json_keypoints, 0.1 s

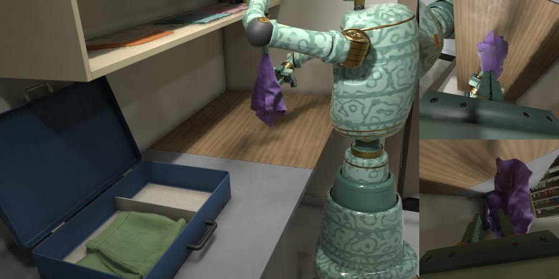R 430 -51 213, 33 85 -41, -93 37 1, 36. L 410 70 411, -1 -26 -97, 100 1 -1, 2. Base. Camera -104 1672 748, 41 -82 -39, -91 -41 -9
{"right": {"points": [389.9, -152.7, 262.8, 455.8, -61.3, 213.0, 403.9, -40.6, 213.8]}, "left": {"points": [410.7, 101.4, 526.3, 420.8, 70.2, 410.4, 399.1, 70.0, 410.6]}, "base": [0.0, 0.0, 0.000]}

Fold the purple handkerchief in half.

{"right": {"points": [390.0, -152.7, 263.0, 455.9, -61.4, 213.1, 404.0, -40.6, 213.9]}, "left": {"points": [410.8, 101.3, 526.4, 420.1, 70.1, 410.5, 399.9, 69.9, 410.6]}}
